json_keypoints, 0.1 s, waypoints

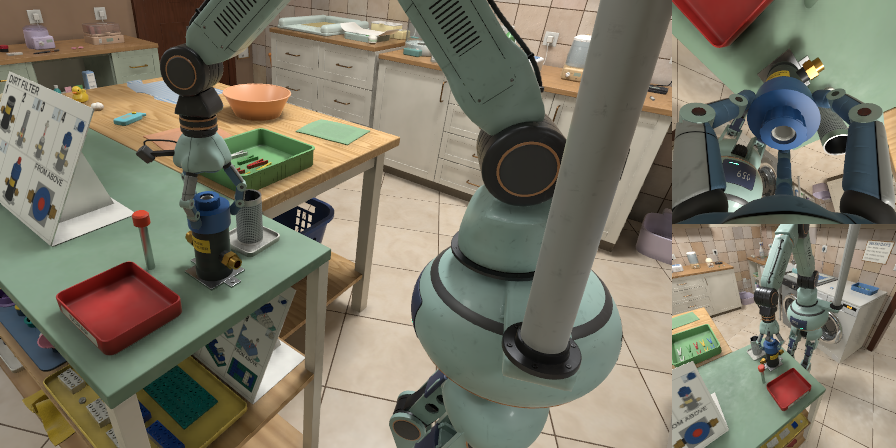R 491 73 983, 0 1 -100, 10 -99 -1, 71, tips 0 -43 146, 37 22 146, -37 22 146. Base. Camera 52 662 1391, 26 -81 -52, -94 -34 5
{"arm": {"points": [491.3, 71.8, 1102.9, 486.2, 117.5, 983.2, 495.6, 27.5, 982.7], "thumb": [0.0, -43.4, 146.2], "index": [37.4, 21.7, 146.3], "middle": [-37.2, 21.8, 146.3]}, "base": [0.0, 0.0, 0.000]}

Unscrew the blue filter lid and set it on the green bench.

{"arm": {"points": [491.8, 71.2, 1104.9, 469.6, 103.0, 985.2, 512.6, 40.1, 984.7], "thumb": [0.0, -12.1, 135.8], "index": [-0.4, 0.2, 128.9], "middle": [-0.2, 0.2, 129.7]}, "base": [-0.7, -0.3, 0.000]}
